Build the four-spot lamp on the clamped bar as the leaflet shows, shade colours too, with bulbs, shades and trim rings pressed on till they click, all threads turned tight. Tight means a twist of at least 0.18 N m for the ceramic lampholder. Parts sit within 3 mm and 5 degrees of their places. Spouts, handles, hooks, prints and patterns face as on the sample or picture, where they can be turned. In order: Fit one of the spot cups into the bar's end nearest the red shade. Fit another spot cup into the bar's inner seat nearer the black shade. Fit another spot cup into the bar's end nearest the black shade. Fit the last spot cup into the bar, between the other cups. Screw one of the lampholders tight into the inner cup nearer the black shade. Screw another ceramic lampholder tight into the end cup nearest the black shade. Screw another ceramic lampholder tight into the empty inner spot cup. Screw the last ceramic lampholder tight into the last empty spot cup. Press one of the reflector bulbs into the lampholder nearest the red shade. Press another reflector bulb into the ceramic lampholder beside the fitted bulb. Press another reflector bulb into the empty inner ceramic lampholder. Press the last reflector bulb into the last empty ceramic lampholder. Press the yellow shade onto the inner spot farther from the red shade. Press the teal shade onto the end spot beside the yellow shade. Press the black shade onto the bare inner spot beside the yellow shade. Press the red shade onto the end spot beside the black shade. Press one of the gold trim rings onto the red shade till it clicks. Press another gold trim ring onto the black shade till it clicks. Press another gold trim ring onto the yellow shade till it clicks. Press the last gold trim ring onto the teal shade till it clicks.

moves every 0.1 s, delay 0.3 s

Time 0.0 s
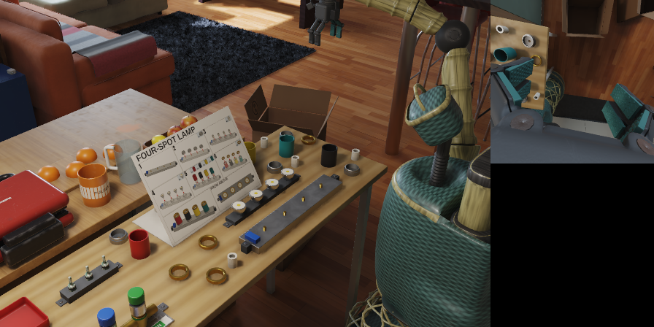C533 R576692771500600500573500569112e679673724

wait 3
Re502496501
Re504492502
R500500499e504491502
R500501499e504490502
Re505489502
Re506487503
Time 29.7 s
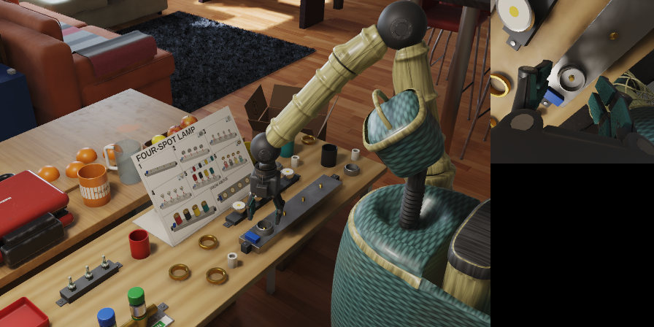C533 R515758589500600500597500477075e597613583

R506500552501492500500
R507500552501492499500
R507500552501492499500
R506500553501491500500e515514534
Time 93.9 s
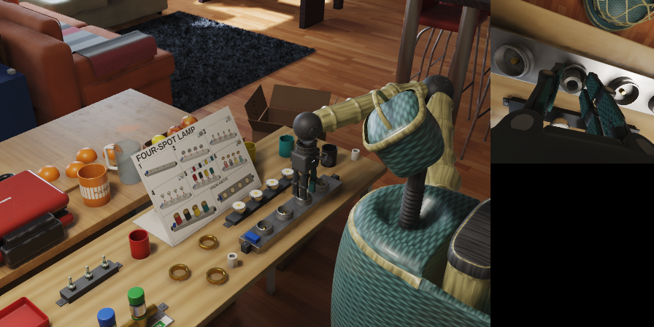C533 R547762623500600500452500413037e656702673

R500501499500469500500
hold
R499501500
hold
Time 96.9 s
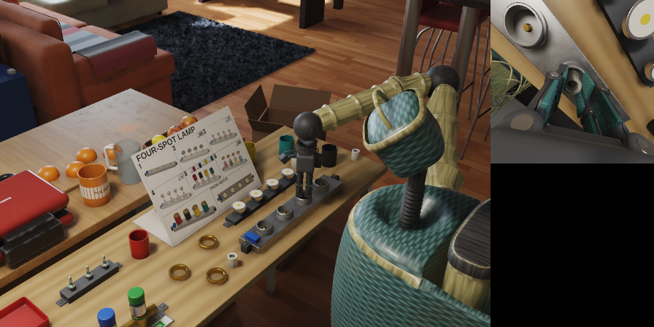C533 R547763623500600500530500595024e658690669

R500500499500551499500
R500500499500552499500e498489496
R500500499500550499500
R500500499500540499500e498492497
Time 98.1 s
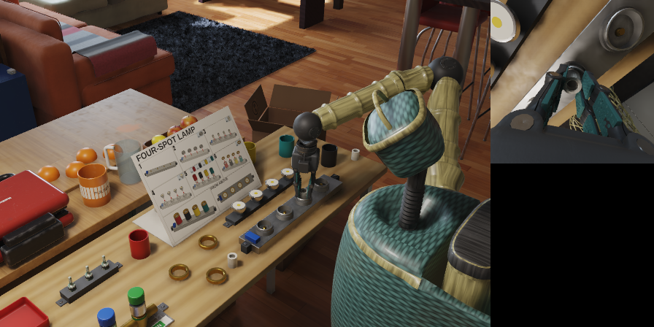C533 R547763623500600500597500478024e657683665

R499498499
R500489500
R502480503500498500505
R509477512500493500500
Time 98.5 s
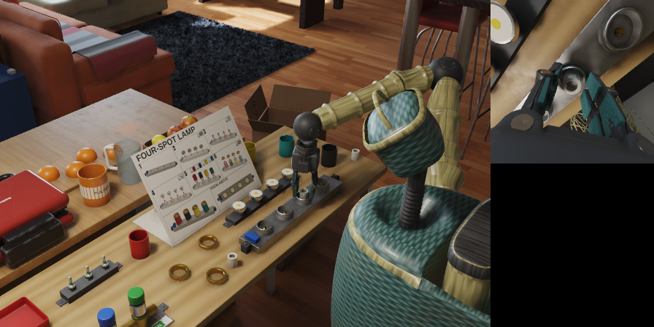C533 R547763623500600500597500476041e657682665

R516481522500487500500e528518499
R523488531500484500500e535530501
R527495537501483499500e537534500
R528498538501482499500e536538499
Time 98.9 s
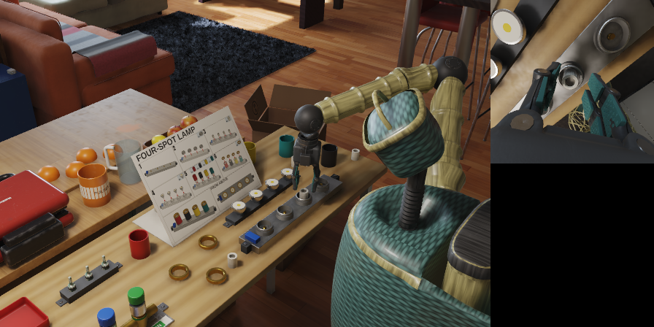C533 R550755626500600500599500483046e665685664

R527499538500482499500e534536497
R528500538500482499500e532534495
R528500538501482499500e528535495
R528499538501481500500
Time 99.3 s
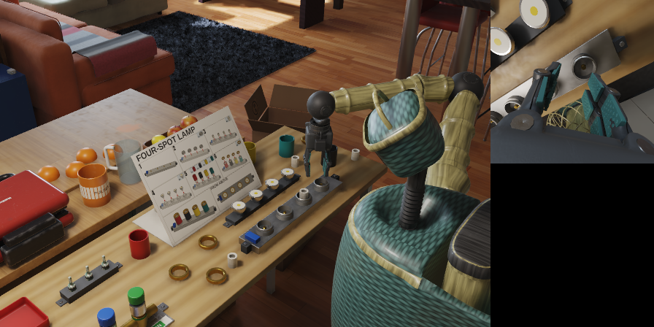C533 R561752642500600500600501509046e681701664

R528499539501481499500
R529499538501482499500
R527499538501482499500
R527499538501482499500
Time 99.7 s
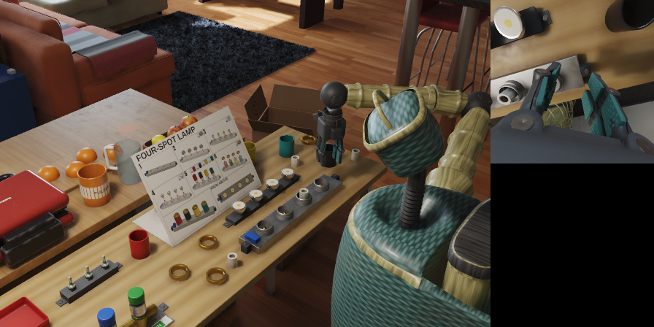C533 R573752659499600499593501536046e693716661

R528499538501482499500
R528499539501482499500
R528500538501482499500
R526505537501482500500
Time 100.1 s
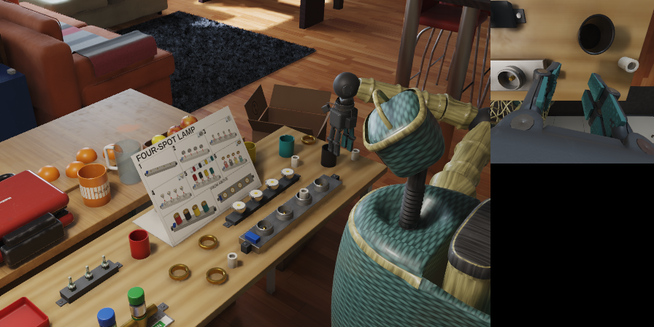C533 R585751676500600500580501560046e700728658

R524510533501483500500
R518516525501485499500
R511519516501489499500
R505516507501493499500
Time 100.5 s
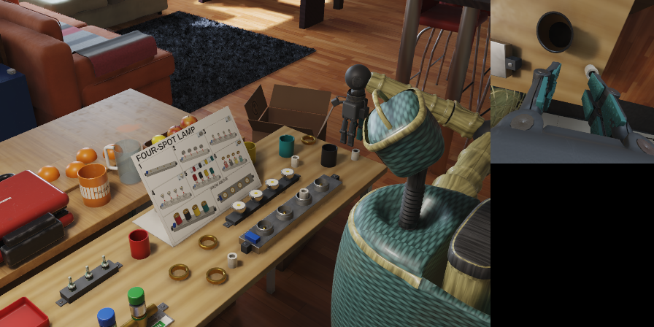C533 R597753692499600500561501579046e705737655

R501510501
R499504499
R498501498500499500500
R498499498
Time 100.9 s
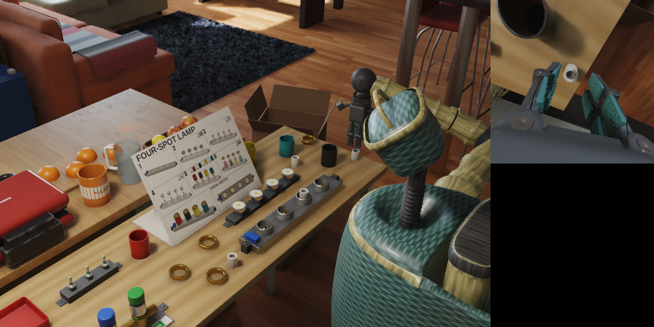C533 R601760699500600500549500587046e706741654

hold
hold
hold
R500507498
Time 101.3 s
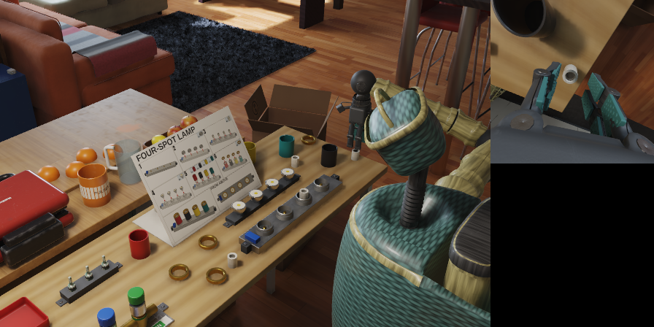C533 R601761699500600500548500588046e706740654

R500515498
R501519499
R501518499
R500513498
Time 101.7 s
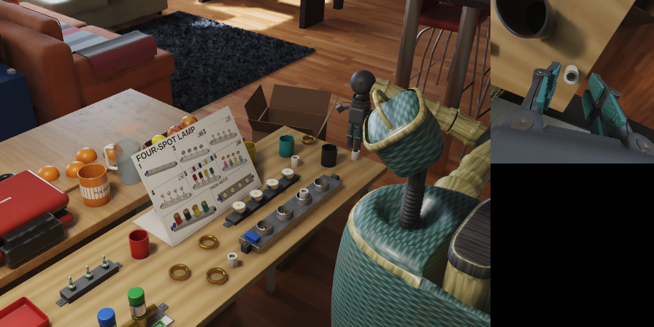C533 R601762698500600500548500588046e707742653

R499507498
R499503498
hold
hold
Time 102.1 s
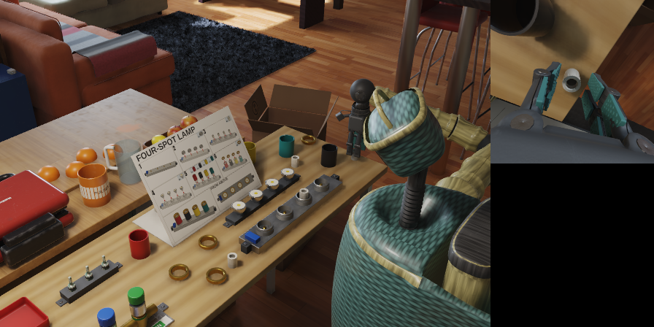C533 R601770698500600500548500588046e708745652

R499499499500500499460
R499500500500500500460
R500500500500500500460
hold
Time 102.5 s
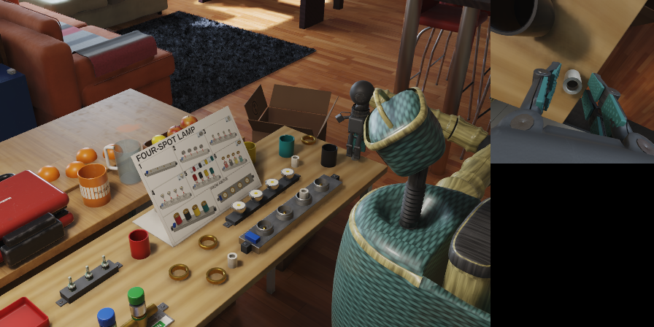C533 R601770697500600500548500588046e708744652

hold
hold
hold
R499489499501499500500
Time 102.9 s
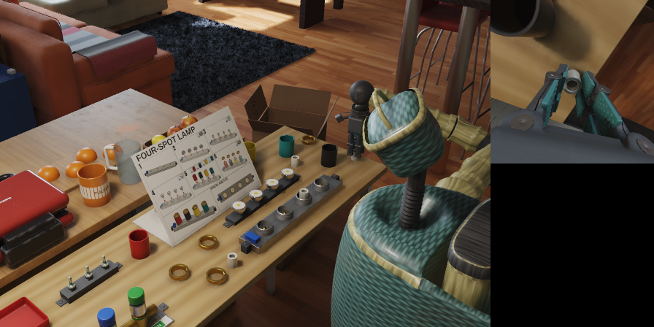C533 R601770698500600500548500588024e708745652

R497478497501496500500
R492469490500490500500
R486466482500486500500
R479473472500483500500
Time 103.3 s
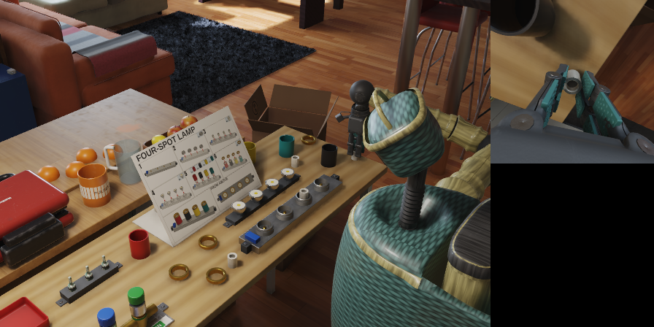C533 R601767698500600500547500588024e707743653

R473484465500482499500
R470492462500482500500
R470496460499482500500
R471499461499482500500
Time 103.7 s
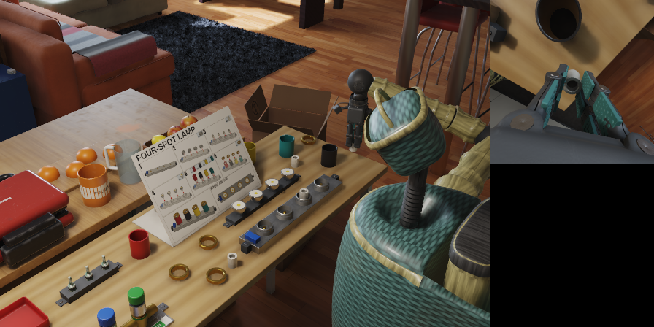C533 R595756689500600501527499596024e703734656

R471500462499482500500
R472500463499483501500
R473500464499483501500
R472500463499482501500
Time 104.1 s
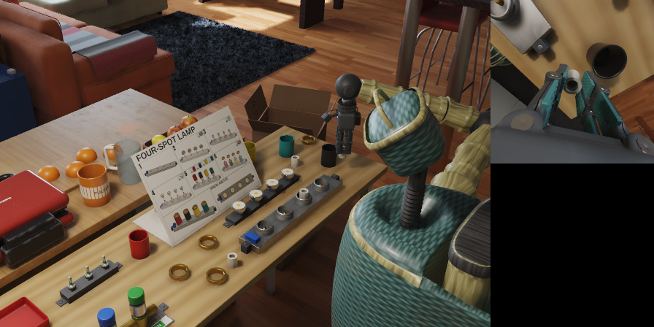C533 R580754669501600501496499600024e697722660

R471499462499482501500
R471498462499483501500
R474499465499484500500e472473507
R478500471499486500500
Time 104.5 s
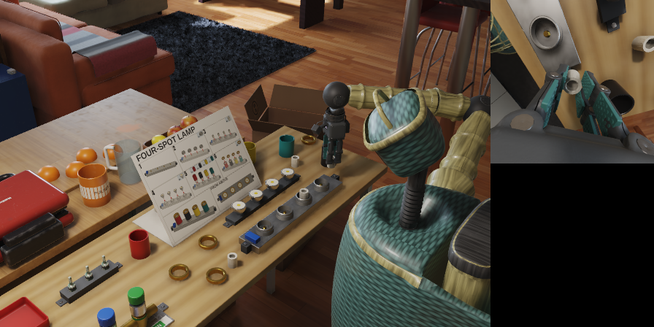C533 R570754656501600501474499596024e688709663

R482500477499489501500
R488499484500493501500
R492499490500497501500
hold
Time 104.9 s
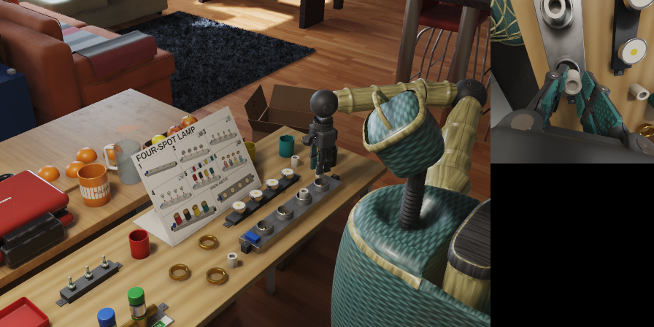C533 R560754642501600501453500588024e677698665

R499500499
hold
hold
R506502503
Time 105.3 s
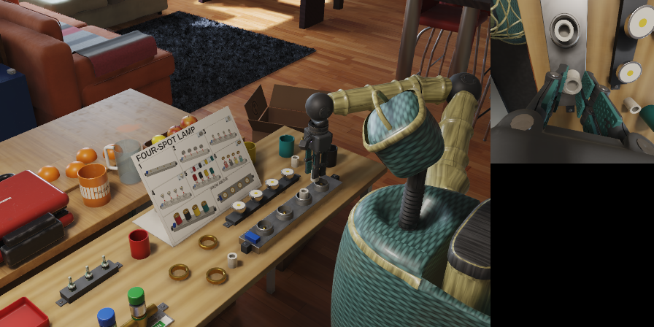C533 R557754638500600501449500586024e674696665

R513505507
R515508508
R512509506
R506510503
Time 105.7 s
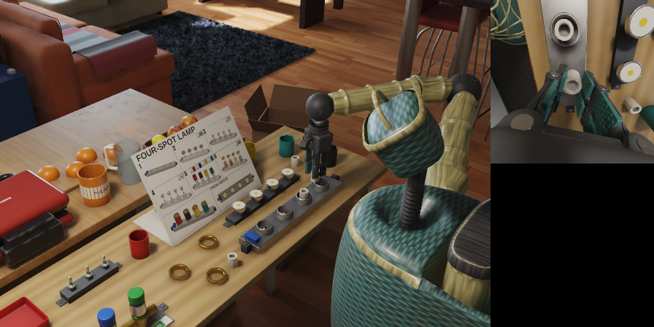C533 R559754639500600500449500586024e678699665

R502510501
R500510500
R500510499
R500506499
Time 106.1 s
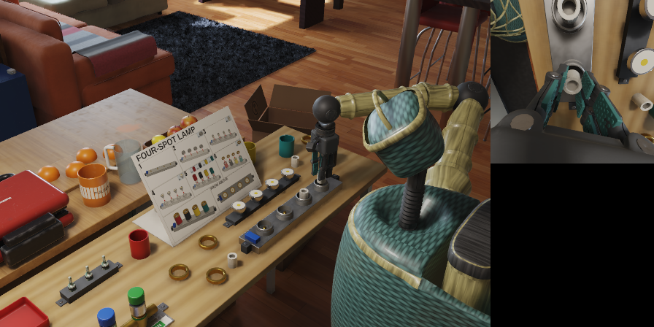C533 R563759642500600500449500586024e681704664

hold
hold
R500501499500520500500
R500501499500542500500e499499500
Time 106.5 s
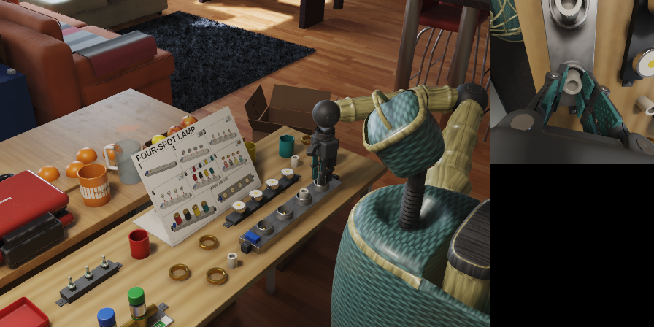C533 R563762642500600501449500586024e681705665

R500501499500550500500
R500501499500551500500
R500501499500551500500
R500501499500551500500e500498499
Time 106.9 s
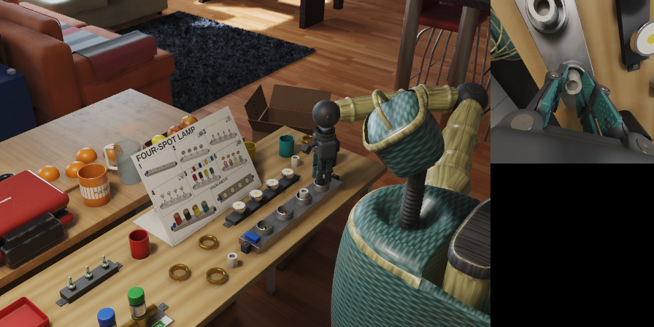C533 R563762642500600500495500600024e681704664

R500501499501551500500
R500501499501551500500
R500501499501551500500
R500501499500551500500e500497499
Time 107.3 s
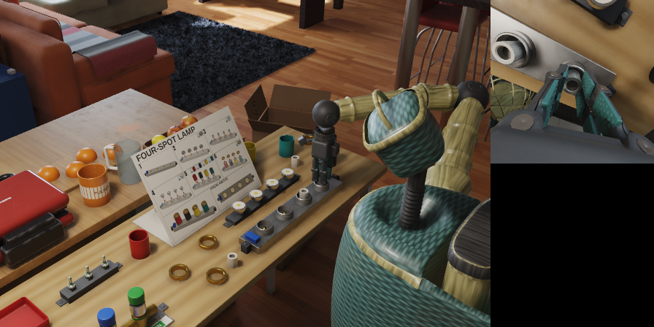C533 R563762642500600500565500576024e681702664

R500501499500551500500
R500501499501551500500
R500501499501551500500e499494498
R500501499500551500500
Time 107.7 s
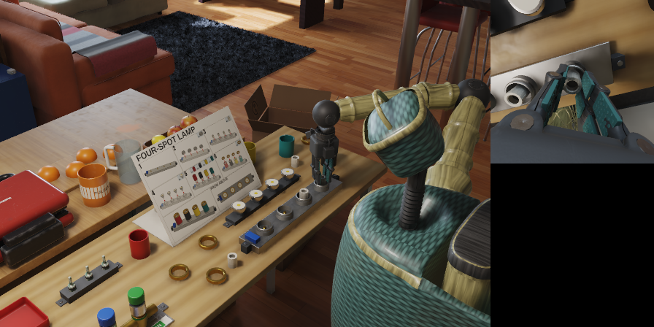C533 R563762642500600500599500511024e682700663

R500501499500551500500e499495498
R500501499501551500500
R500501499500544500500e500495498
R500501499500526500500
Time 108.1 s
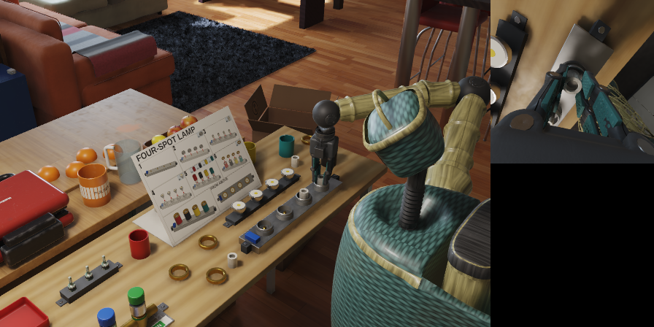C533 R563762642500600500579500439024e681697662

hold
hold
R500501499500500500513
hold
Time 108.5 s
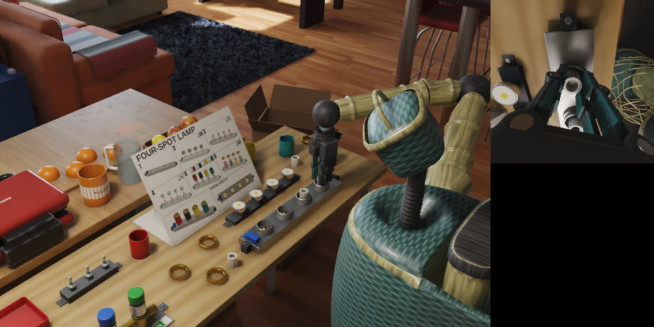C533 R563762642500600500548500412024e682696662

hold
hold
hold
R499498500500494500500
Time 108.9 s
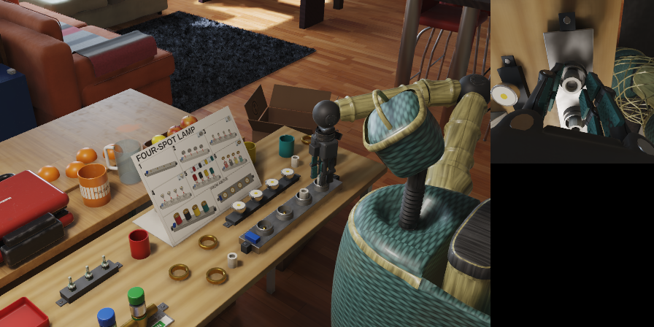C533 R563762641500600500548500412037e682696662

R499497500500486500500e499502501
R500498499500473500500
R500499499500459500500e500506502
R500499500500452500500
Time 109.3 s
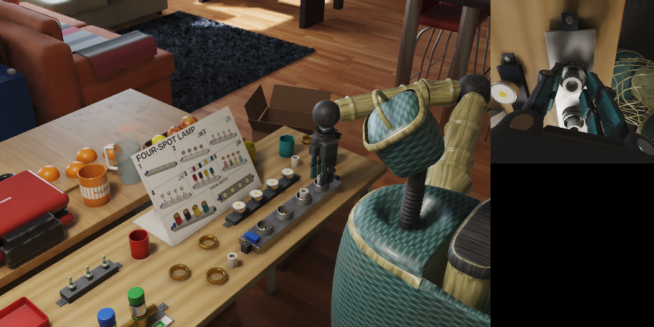C533 R563762642500600500556500417037e682696662

R500500500500450500500
R500500499500450500500e499506502
R500500499500450500500
R499500500500449500500e499505502
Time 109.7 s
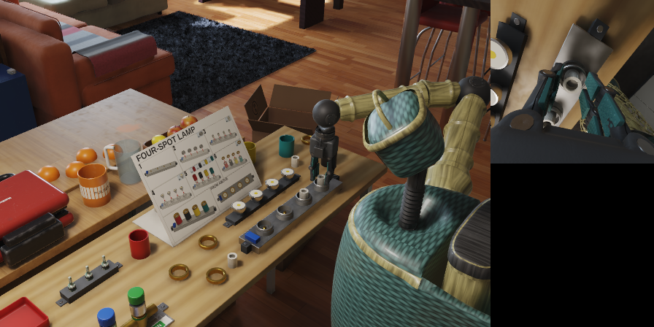C533 R563761642500600500596500471037e682698663

R499500500500449500500
R500500499500449499500e499506503
R500499499500450499500
R500500499500450500500
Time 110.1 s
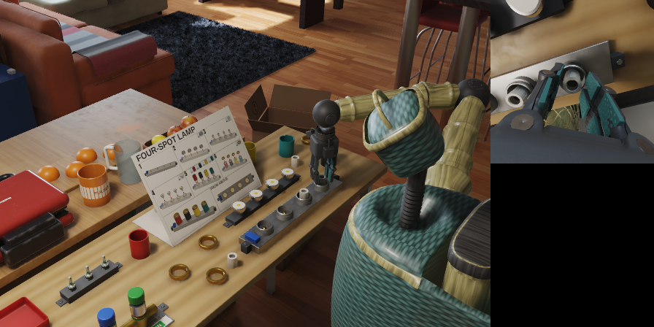C533 R563762642500600500589500545037e682701663

R499499500500449500500
R500499500500449500500e500505501
R500500500499449500500
R500501499499450500500
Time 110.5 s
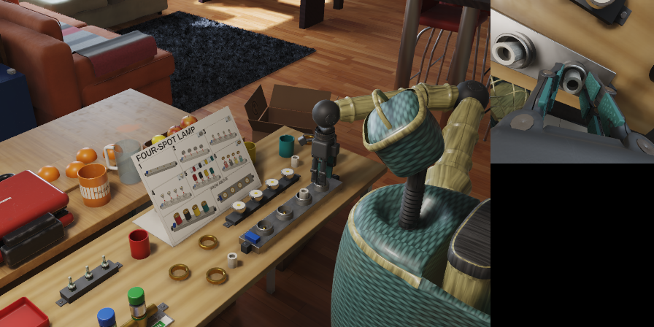C533 R563761642500600500534500594037e681702664

R499499499500450500500e499504502
R499499499500449500500
R500500500500450500500
R500500500500450500500
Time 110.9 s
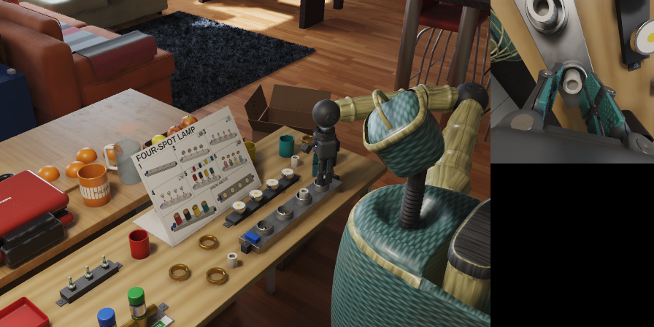C533 R563761642500600500459500591037e681705665

R500500499500450500500
R500500499500449500500e499505501
R500500499500449500500
R500500500500449500500
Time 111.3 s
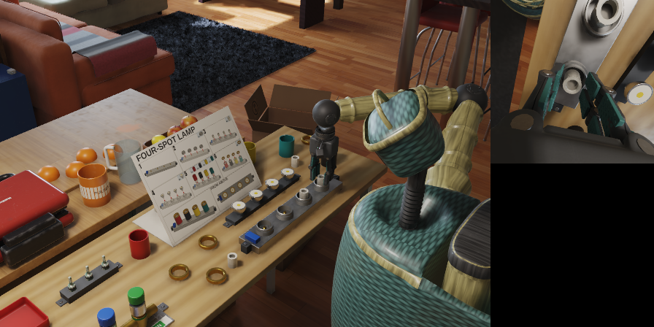C533 R563761642500600500408500538037e681706665

R499499500500449500500
R499499499500450500500e499505502
R500500499500450500500
R500501500500449500500
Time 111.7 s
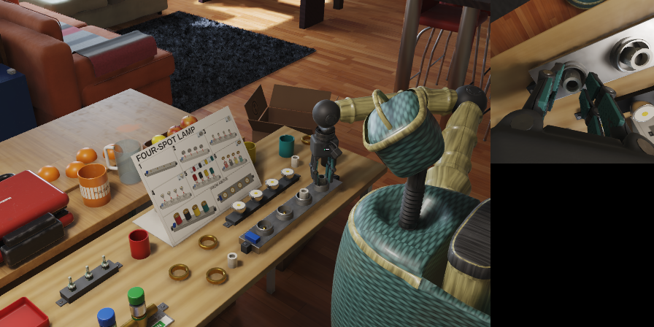C533 R563761642500600500407500463037e681707665

R500500500500459500500
R500499499500479499500
hold
hold
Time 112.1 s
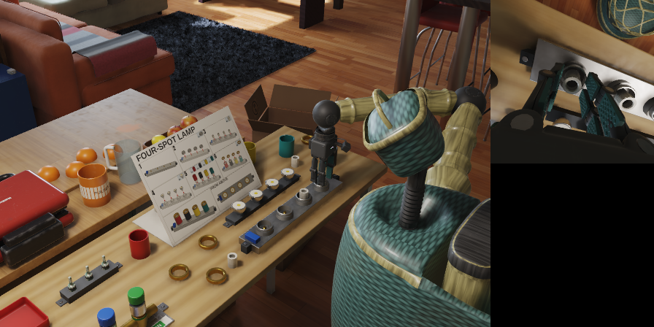C533 R563762642500600501453500412037e681709666

R500500500500500500463
hold
hold
hold
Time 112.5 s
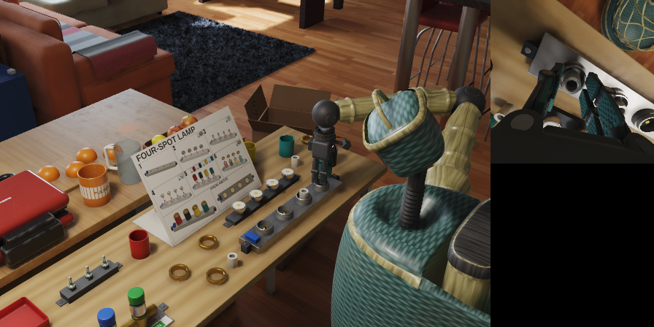C533 R563761642501600501458501409034e681708666

hold
hold
R499500499500522501500
R499500499500544501500
R499500499500552500500e501500500
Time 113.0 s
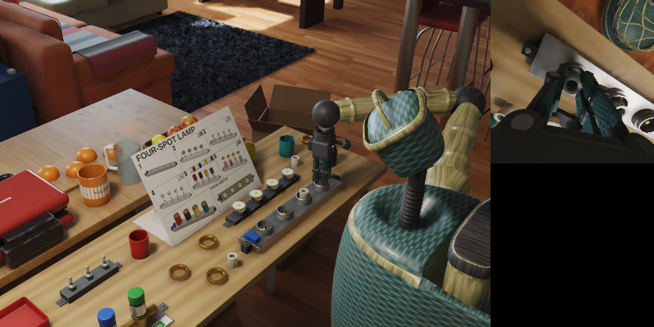C533 R563762642501600501458501409024e681708666

R499500500500552500500
R500500500500552501500
R500500500501552500500
R500499500501552500500
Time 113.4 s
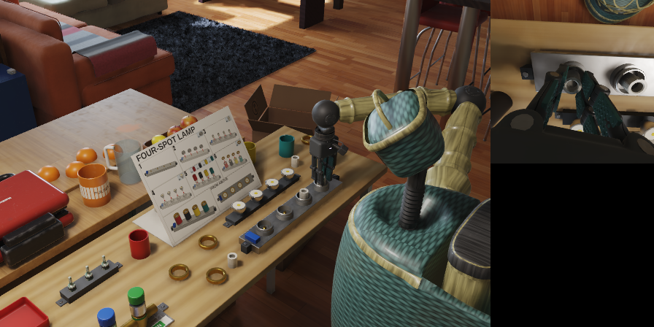C533 R563762642501600500409500459024e681708666

R500499500501552500500e500499500
R500499500501553500500
R500499500501553500500
R500499500501552500500
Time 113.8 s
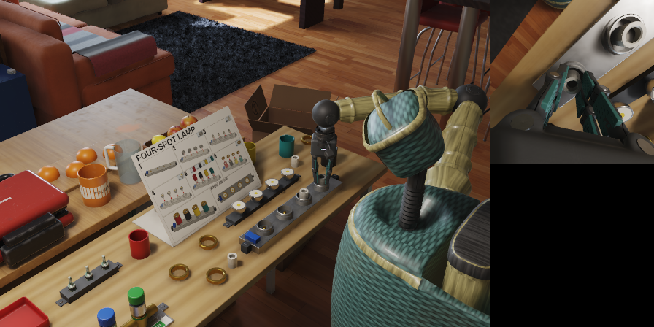C533 R563762642500600500406500535024e681706665

R500499500501552500500
R500499499501552499500e499497500
R500499499501552499500
R500499499501552499500
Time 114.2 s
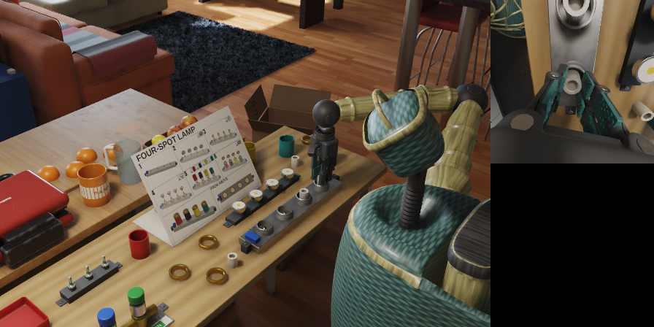C533 R563762642500600499468501595024e682705665

R500499499501552499500
R500499499501552499500
R500499499501552499500e499495499
R500499499501552499500
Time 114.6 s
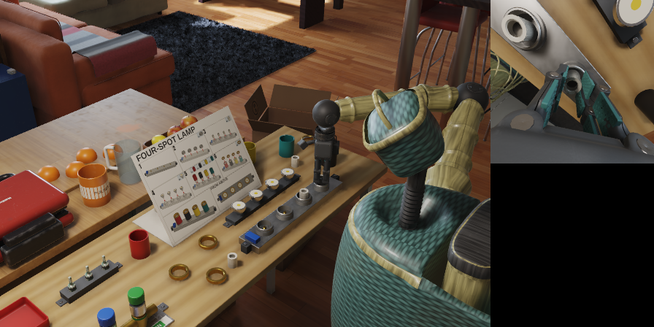C533 R563762642500600499536501593024e682703664

R500499499501552499500
R500499499501552499500
R500499499501552499500e498493499
R500499499500552499500
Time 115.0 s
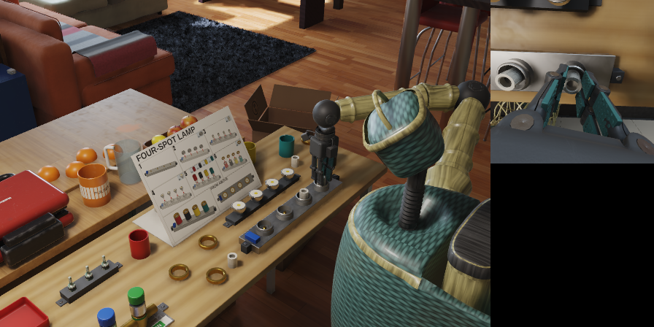C533 R563762642499600500591501541024e682701663

R500499499500553499500
R500499499500553499500e498493499
R500498499500552500500
R499498499500551500500
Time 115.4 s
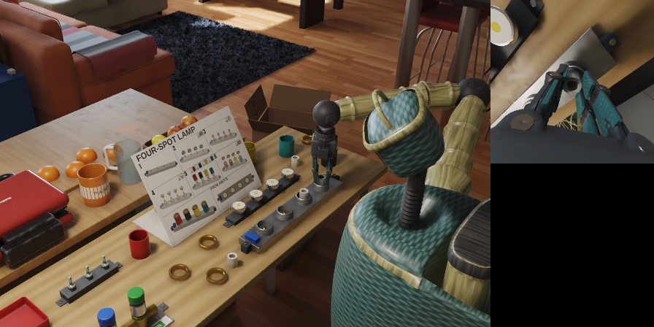C533 R563762642500600500593500464024e682698663

R499498499500536500500e499494498
R499498499500516500500
hold
hold
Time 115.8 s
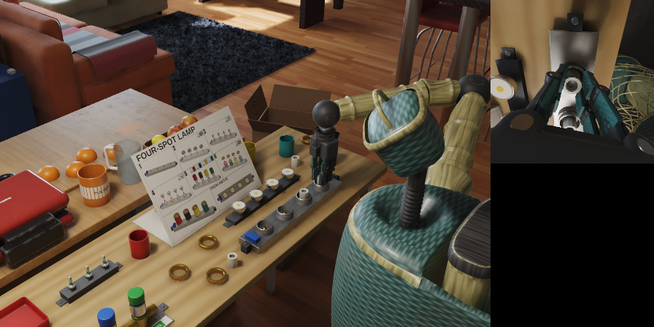C533 R563762642500600500549500413024e682696662

R499498499500500500513
hold
hold
hold
